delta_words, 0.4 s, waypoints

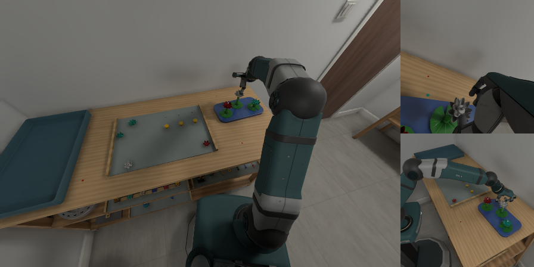R 240 484 692, -8 100 2, 22 0 98, 29, tips 16 16 107, 16 78 108, 6 44 74. Camera 615, 0 80 61, 100 0 0

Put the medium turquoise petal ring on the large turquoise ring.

R left 63 up 52 near 14 ccw 5 open 1t500500500i500500500m500500500
